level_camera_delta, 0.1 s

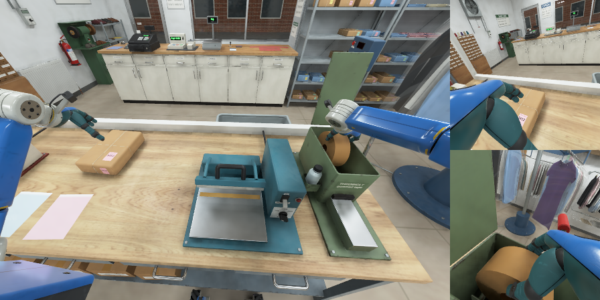R 482 431 547, 2 91 42, 100 0 -5, 54, tips 16 12 125, 21 80 125, 4 81 126. L -454 330 473, 34 88 32, 66 1 -75, 96, tips 15 18 120, 21 -111 121, 4 -112 123. Base. Head 3 42. Camera 645, 0 67 74, 100 0 0

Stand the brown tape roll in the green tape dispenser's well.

R499511498500500500485t503540489i499474495m500485496 L499500499500500500500t500501500i500500500m500500500
